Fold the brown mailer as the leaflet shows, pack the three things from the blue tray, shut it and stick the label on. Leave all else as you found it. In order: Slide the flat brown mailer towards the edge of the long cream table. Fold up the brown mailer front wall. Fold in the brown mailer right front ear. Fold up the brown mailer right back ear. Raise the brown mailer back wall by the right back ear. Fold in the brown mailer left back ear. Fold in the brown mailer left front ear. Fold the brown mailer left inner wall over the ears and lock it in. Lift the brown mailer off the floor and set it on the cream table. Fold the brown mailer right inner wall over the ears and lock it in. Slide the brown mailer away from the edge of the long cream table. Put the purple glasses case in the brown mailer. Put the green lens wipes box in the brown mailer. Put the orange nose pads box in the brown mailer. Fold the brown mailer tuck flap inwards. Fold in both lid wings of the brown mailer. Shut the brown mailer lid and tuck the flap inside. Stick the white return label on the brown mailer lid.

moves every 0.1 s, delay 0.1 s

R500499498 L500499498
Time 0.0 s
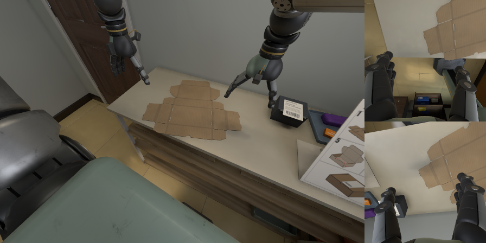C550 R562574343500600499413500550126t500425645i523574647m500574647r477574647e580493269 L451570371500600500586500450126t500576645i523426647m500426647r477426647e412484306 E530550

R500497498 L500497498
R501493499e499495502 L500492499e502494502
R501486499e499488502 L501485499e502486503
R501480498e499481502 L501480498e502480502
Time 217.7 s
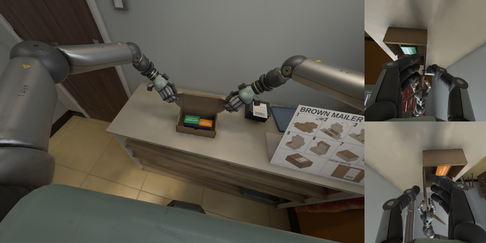C552 R559620375437577513482502402022t500480645i523519647m500519647r477519646e619545291 L493620389563576488522498598022t500520644i523481647m500481646r477481646e415539328 E510552

Rt500501500i500498500m500499500 Li500502499
Rt500504500i500495500m500495500r500497501 Lt500497500i500505499m500503500r500503500
Rt500505500i500494500m500494500r500496501 Lt500496500i500506499m500504500r500504500
Rt500505500i500494500m500494500r500495500 Li500505500m500504500r500504500
Rt500505500i500494500m500494500r500494500 Lt500496500i500504500m500504500r500504500
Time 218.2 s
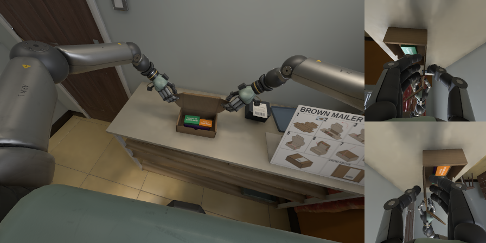C552 R559621375437577513482502402015t500482645i523515647m500516647r477517647e619545291 L493620389563576488522498598018t500518644i523485646m500483646r477483646e415539327 E510552

R500499499t500505500i500494500m500494500r500494500 Lt500496500i500504500m500504500r500504500
Rt500505500i500494500m500494500r500494500 Li500504500m500504500r500504500
Rt500505500i500494499m500494499r500494499 Lt500496500i500504500m500504500r500504500
Rt500505500r500494499 Lt500496500i500504500m500504500r500504500
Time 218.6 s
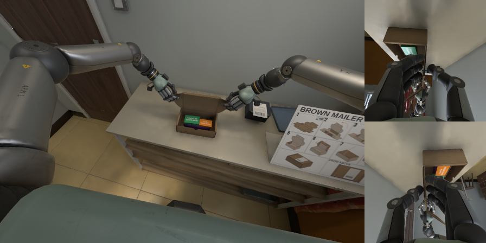C552 R559621375437577513483502402003t500488645i523508647m500509647r477511647e619545291 L493620389563576488522498598009t500514644i523490646m500487646r477488646e415539328 E510552

Rt500503499m500498499r500498499 Li500505500m500504500r500505500
Rt500509495i500494497m500495497r500497498 Lt500496500m500505500r500505500
Rt500515492i500491496m500492496r500494497 Lt500496500i500501500m500505500r500501500
Rt500516491i500490495m500491496r500493497 Lt500497499i500502499m500501499r500502499
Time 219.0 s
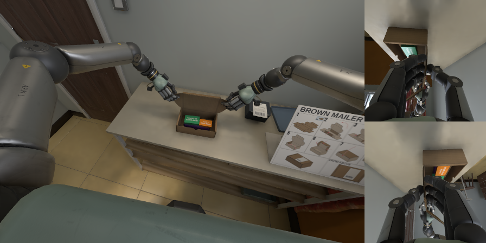C552 R560621375437577513482502402000t500490645i523507647m500507647r477507646e619545291 L493620389563576488522498598001t500511645i523494647m500492647r477492647e415539328 E510552

Ri500490496 Lt500492496i500505498m500503498r500505498
Rt500515492 Lt500486492i500508496m500507496r500509496
Lt500485492i500508496
Li500509496m500508497r500510496
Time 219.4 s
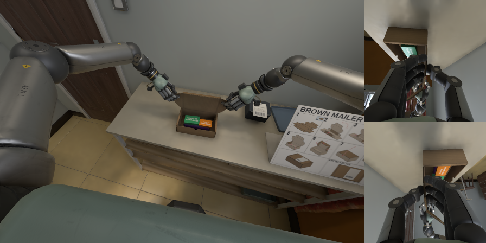C552 R559621375437577513482502402000t500491644i523506647m500506646r477506646e619545291 L493620389563576488522498598000t500509644i523495646m500493646r477493646e415539327 E510552

Lr500509496
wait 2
R499499496499505501500 L499499497499495500500
R498499493498512502500 L499499493497487500500
R497499491497517503500e516509483 L499499490496483499500
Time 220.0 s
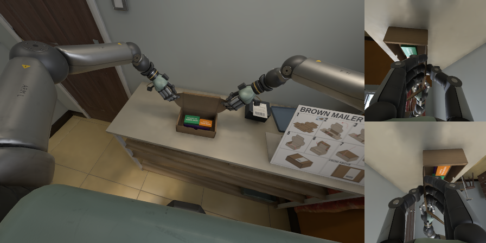C552 R559621375437577514480501402000t500491644i523506647m500506646r477506646e620545290 L493620389564576489519498598000t500509644i523495646m500493646r477493646e414539327 E510552

R496499491497519503500e516508483 L499500490496482499500
R495499491497519503500 L500500491496481499500
R495500492498519503500 L501500491496481499500i500506498r500510496
R495499493498519503500i500493497r500491496 L502501491496481498500
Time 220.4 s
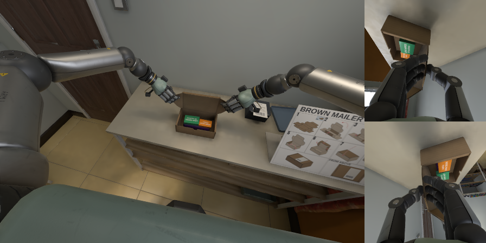C552 R558620372440575527454496411000t500490644i523504646m500506646r477507646e628548282 L493619386566575502493504600000t500509644i523497646m500493646r477492647e402543322 E510552

R494499493498518504500 L503501491497481498500
R493500494498518504500 L503502491497481498500e487505492
R492500494498519504500 L504502491497481498500
R491500494498519504500 L505502492497481498500
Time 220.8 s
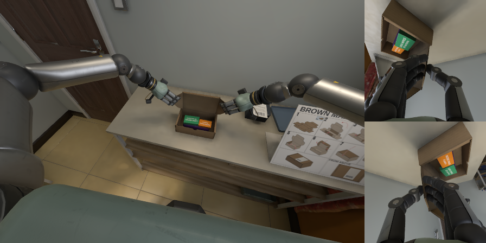C552 R557621370446574541432491427000t500490644i523504646m500506646r477508646e632552276 L494619383565574517465509593000t500509644i523497646m500493646r477492647e394546317 E510552

R492500495499519504500 L506502493497482497500
R491500496500518504500 L506503494498482497500
R490500496500518504500 L506503494498481497500
R490500497499519504500 L507503494498481497500
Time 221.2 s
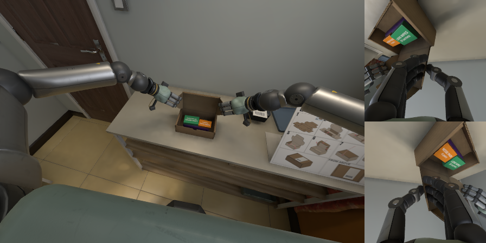C552 R554621368456572553415485450000t500490644i523504646m500506646r477508646e634555273 L496619381561572532441515579000t500509644i523497646m500493646r477492647e391549315 E510552

R490501497499519504500e494501509 L508503494498481498500
R490500498500518503500e493502511 L507503495499481498500
R490500498500518503500e489504514 L508503496499481497500r500512495
R490500499500519504500 L508503496498481497500
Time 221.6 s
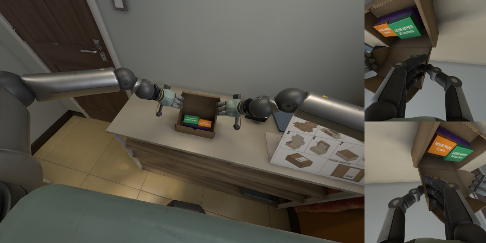C552 R551621368469571563405480476000t500491644i523504646m500506646r477508646e632556276 L498619379553570547422520559000t500509644i523497646m500493646r477492647e391550316 E510552

R491500499501519504500 L508503495498481497500e517501512
R491502497502518504500t500515493i500495498m500492497r500489495 L508505494500482496500
R490504495505517504500 L507507492503483495500
R491506492508512504500 L504509490506488494500
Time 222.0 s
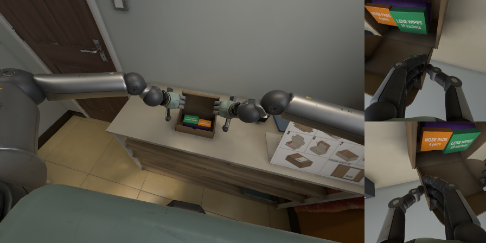C552 R547621367484569571403474503000t500491644i523504646m500506646r477508647e627559282 L501619377543568559410526535000t500508643i523497646m500493646r477492647e397552319 E510552

R493508490510505503500 L502512489508495494500
R495509489511501502500i500493496m500491496e510521481 L500513489509499494500t500487494m500509495e486527488
R497510490511499502500e510521480 L499513490510501494500e484531482
R498511491510499501500 L498514491510502496500e486531483
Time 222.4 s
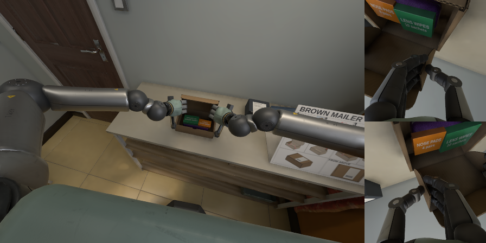C552 R544624364489557581406469510000t500491644i523505647m500506647r477508646e628566280 L503622373542557571409532528000t500508643i523497646m500492646r477493647e395559317 E510552

R499510493510498500500 L498513493510502497500e491527486
R500511493510498499500e496512499 L498514493510502497500t500489495i500503499m500511496r500511495e496527489
R500512494511498499500e491523501 L498514493511502497500e500530489
R500515494513499498500e486534500 L499516493513502497500e505534490
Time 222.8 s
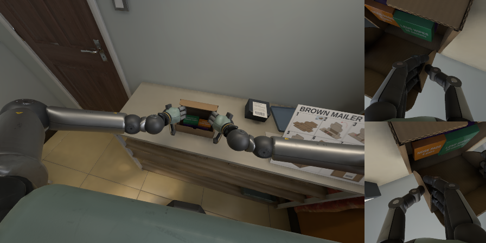C552 R544627361487545589406467503000t500491644i523505647m500507647r477508646e629571276 L502625370546544577412533533000t500507643i523498645m500492646r477493647e391571311 E510552

R500515493514499498500e483541496 L499517493514501497500m500512494
R500518493516499497500e480542495 L498519492516501497500
R500520493518500497500e478542493 L499520492518501496500
R501515494514500497500t500513493i500493497r500487494e483532492 L499516494515501497500
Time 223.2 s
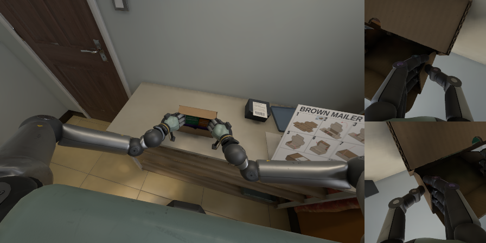C552 R543633358487527595405469495000t500491644i523505646m500507647r477509646e623586275 L501631367549527583414531540000t500507643i523499646m500492647r477493646e394584308 E510552

R501507497
R500501499502500500500 Li500504497
hold
Rt500513494i500495498m500490495r500486494 Lt500490496i500503498m500511495r500510495
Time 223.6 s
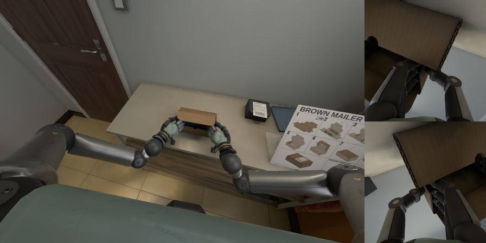C552 R543636356487515598404472492000t500491644i523504646m500507647r477510647e618595273 L500635366550515585415528545000t500507643i523500645m500492647r477493646e397591306 E510552

R501500499 Lt500496498i500499501m500505498r500505498
Lt500501500i500497502m500499500r500499500
Li500497502
Lt500501500i500497501
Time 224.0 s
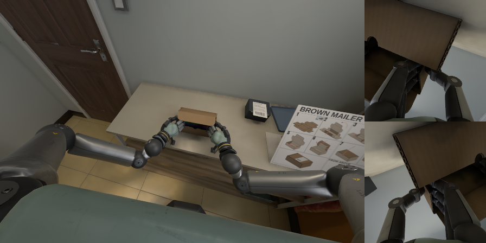C552 R543636356487515598404472492000t500491644i523504646m500507647r477510647e618595273 L501635366550515585415528545000t500508643i523501644m500490647r477491647e398591306 E510552

Lt500501500i500497501m500499500r500500499
Lt500502500i500497501m500498500r500498500
Lt500506500i500493500m500495499r500493499
R500500499 Lt500508501i500489501m500495500r500494500
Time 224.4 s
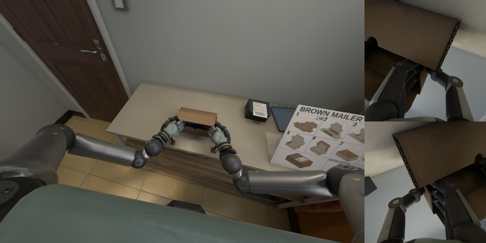C552 R544636356487515598404472492000t500491644i523504646m500507647r477509647e618595273 L501635366550515585415528545004t500511644i523497645m500489647r477490647e398591306 E510552

Lt500509501i500489501r500496500
Lt500508501
Lt500506501
hold
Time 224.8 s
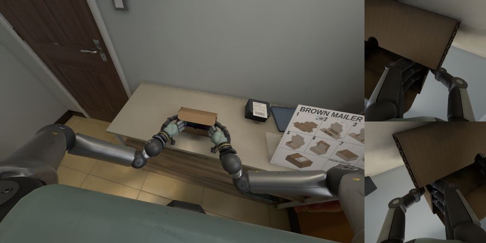C552 R544636356487515598404472492000t500491644i523504646m500507647r477509647e618595273 L501635366550515585415528545018t500520645i523486646m500485647r477485646e398591306 E510552

hold
Ri500495498m500489495r500485493 Lt500499500
hold
Lt500497500
L501500499t500497500
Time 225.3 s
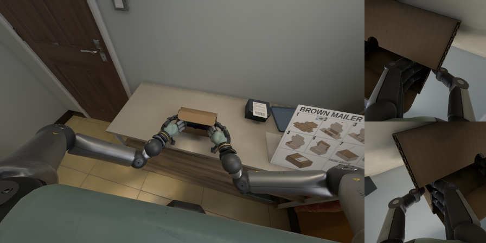C552 R543636356487515598404472492000t500491644i523504646m500507647r477509646e618595273 L501635366550515585415528545020t500522645i523486646m500485647r477485646e398591306 E510552

Lt500496500
hold
L501499499t500497500
Lt500497499
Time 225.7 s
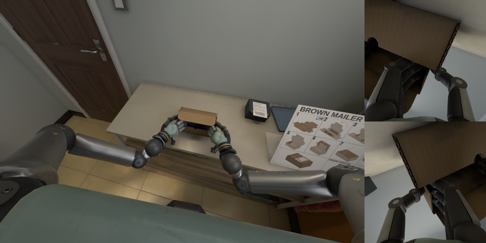C552 R543636356487515598404472492000t500491644i523504646m500507647r477509646e618595273 L501635366550515585415528545017t500520645i523486646m500485647r477485646e398591306 E510552

Lt500497499
L499498496t500500499i500497500m500497500r500497500
L494495486t500505499i500493500m500494499r500494500
L486493478t500510499i500490500m500491499r500491500
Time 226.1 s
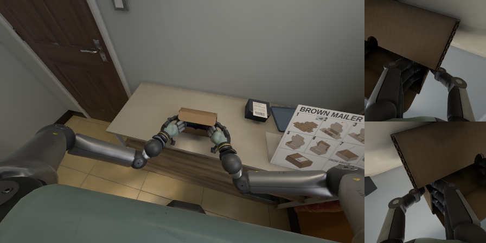C552 R543636356487515598404472492000t500491644i523504647m500507647r477509646e618595273 L500635365550515585415528545018t500519645i523484646m500483647r477484646e397591305 E510552

Rt500512495 L478491478498503501500t500513500i500489500m500489500r500489500
L473490486495506501500t500513500i500488500m500488500r500486500
L469490501491509502500t500512500i500488500m500488500r500486500
L469490513488511502500t500512500i500488500m500488500r500485500
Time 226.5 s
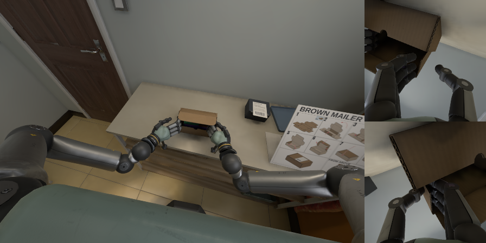C552 R544636356487515598404472492000t500491644i523504647m500506647r477508646e618595273 L491632357555520581418530548044t500532645i523471646m500471646r477470646e387585300 E510552

L473487519486512502500t500512500i500489500m500489500r500483499
L481486518485513503500t500512500i500489500m500489500r500489500
L489483518485513503500t500512500i500488500m500488500r500491500
L495480519486512503500t500513500i500488500m500488500r500493500e495470501
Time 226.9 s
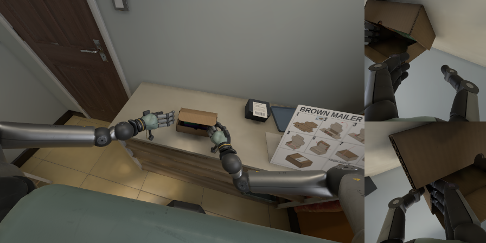C552 R544636356487515598404472492000t500491644i523504647m500506647r477508646e619595273 L482626365567536565426536557070t500545645i523457647m500457646r477454646e373564292 E510552

L499478518486512503500t500513500i500488500m500488500r500491500
L502477518486513503500t500512500i500489500m500489500r500490500
L505479517486512503500t500507500i500493500m500493500r500493500
L508481517486512503500t500503500
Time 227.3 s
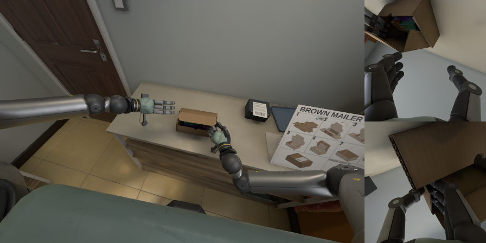C552 R544636356487515598404472492000t500491644i523504647m500506647r477508646e618595273 L482618372576549543436545562099t500559645i523443647m500443647r477443647e372553294 E510552

L513483516486513503500
L518485515487513502500
L525490514487512502500
L532495513487512503500
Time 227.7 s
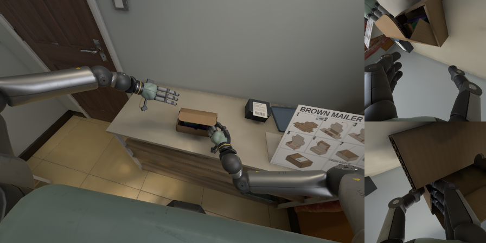C552 R544636356487515598404472492000t500491644i523504647m500506647r477508646e618595273 L488612379579558517446555563102t500560645i523441647m500441647r477441647e381548306 E510552

L540500512487513503500
L545505511487513502500
L546509511487512502500
L545513510488511503500
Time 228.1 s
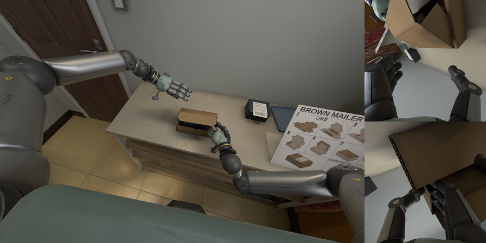C552 R543636356487515598404472492000t500491644i523505647m500506647r477508646e618595272 L505613384577562489455566561102t500561645i523441647m500441647r477441647e404546323 E510552

L536524507491509502500
L523534503495506501500
L509534497
L500526491
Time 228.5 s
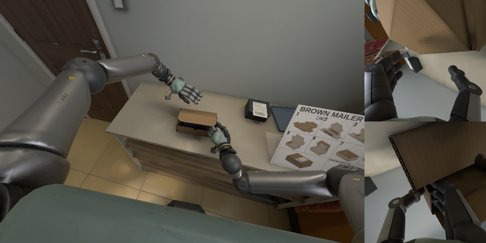C552 R543636356487515598404472492000t500491644i523504647m500506647r477508646e618595272 L518625386573562472461572557102t500561645i523441647m500441647r477441647e432551333 E510552

L495519488501500500500
L496513489
L498506493
L499502497501500501500
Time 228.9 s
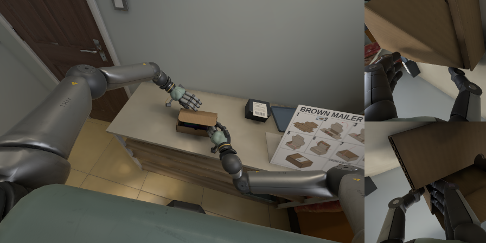C552 R543636356487515598404472492000t500491644i523505647m500506647r477508646e618595272 L517633382573562472461572558102t500561645i523441647m500441647r477441647e432556332 E510552

hold
hold
Rt500509496i500497498m500492496r500490495 L500499498
Rt500503499i500499500m500498499r500497499 L500499498500499500500
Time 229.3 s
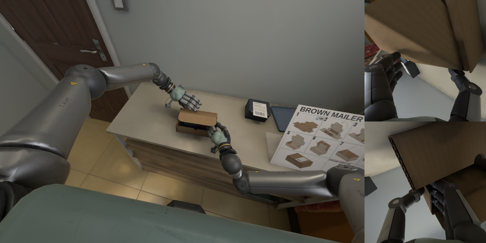C552 R543636356487515598404472492000t500491644i523505647m500506647r477508646e618595272 L517633382573563473460571559102t500561645i523441647m500441647r477441647e431556332 E510552

Rt500499500i500501500m500501500r500501500 L500499498
L500500497500498500500
Rt500499500i500501500m500501500 L501499497
Rt500499500i500501500r500500499 L500499497
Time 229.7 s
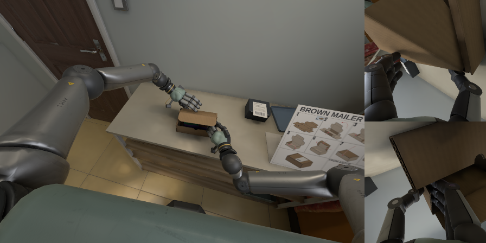C552 R543636356487515598404472492001t500489644i523506647m500508647r477510647e618595272 L517633381573563474459571558102t500561645i523441647m500441647r477441647e429556332 E510552

Rt500497500i500504500m500503500r500503500
Rt500494500i500508500m500507500r500506500
Rt500493500i500508500
Rt500493500r500503500
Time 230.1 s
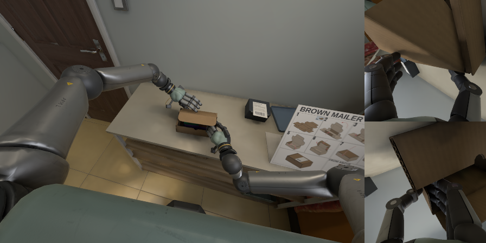C552 R543636356487515598404472492010t500485645i523511647m500512647r477514646e618595272 L517633381573563474459571557102t500561645i523441647m500441647r477441647e428556332 E510552

Rt500495500
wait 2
Rt500502500 L499500498
hold
Li500500499
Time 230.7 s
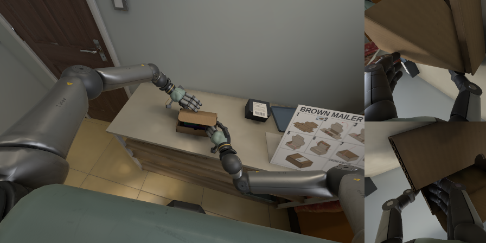C552 R543636356487515598404472492018t500479645i523515647m500515647r477515646e618595272 L517633381573563474459571557102t500561645i523441647m500441647r477441647e428556331 E510552

Rt500502500 L500499498
hold
R500497492t500502500e503503494
R502495480e507509481
R503493470499499501500e512511470 Li500501501
R504492466497499502500t500501500e515504471
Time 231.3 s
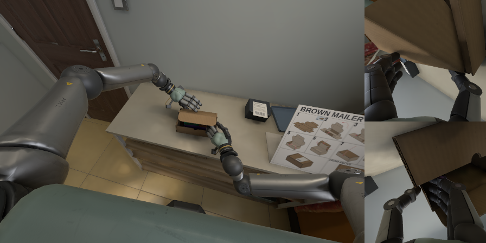C552 R544635352487515598404472492016t500482645i523515647m500515647r477515646e620596268 L517633381573563474459571557102t500561645i523440646m500441647r477441647e428556331 E510552

R504493467493498506500t500501500e518491479
R503495470488496510500 Li500501501
R502496473485495513500
R501497474483494514500
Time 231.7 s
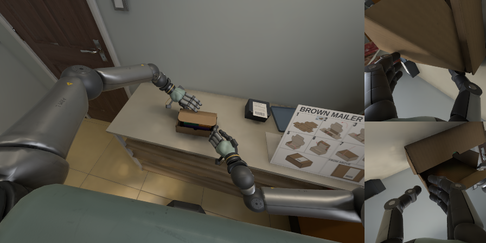C552 R545633339482524595407463492015t500483645i523515647m500515647r477515646e628594258 L517633381573563474459571557102t500561645i523441647m500441647r477441647e428556332 E510552

R497494478483494514500
R492491483482494514500 Li500502500
R484486491483494514500
R476480500483494514500
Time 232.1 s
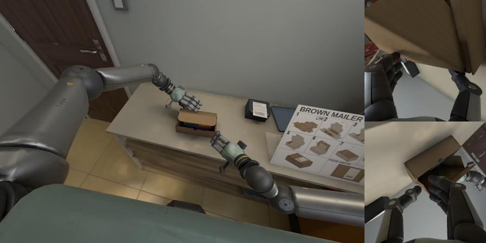C552 R544631329467543584418443497014t500483645i523515647m500515647r477515646e639578251 L517633381573563474459571557102t500561645i523441647m500441647r477441647e428556332 E510552

R471476506482494514500e502461525
R470474510482494513500e497461534
R468475514484497512500
R463478518487502510500 L499499499501499500500
